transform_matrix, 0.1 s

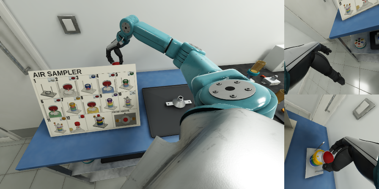R 587 -430 1033, -1 1 -100, 99 15 -1, 49, tips 15 13 125, 21 77 125, 4 77 125. L 364 196 892, -6 0 -100, -100 0 6, 96, tips 15 12 123, 21 -106 124, 4 -106 125. Base. Head -53 46. Camera 118 -64 1361, 42 -55 -72, -80 -61 0
right matrix: -0.153 0.988 -0.006 0.587 0.988 0.153 0.007 -0.430 0.008 -0.005 -1.000 1.033; gripper: 0.049; thumb: 0.015 0.013 0.125; index: 0.021 0.077 0.125; middle: 0.004 0.077 0.125
left matrix: 0.000 -0.998 -0.060 0.364 -1.000 0.000 0.002 0.196 -0.002 0.060 -0.998 0.892; gripper: 0.096; thumb: 0.015 0.012 0.123; index: 0.021 -0.106 0.124; middle: 0.004 -0.106 0.125
base: 0.000 0.000 0.000
head: -0.919 0.801

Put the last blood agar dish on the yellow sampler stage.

right matrix: -0.110 0.994 -0.001 0.612 0.994 0.110 0.000 -0.421 0.000 -0.001 -1.000 1.025; gripper: 0.034; thumb: 0.016 0.023 0.124; index: 0.021 0.070 0.124; middle: 0.004 0.072 0.124
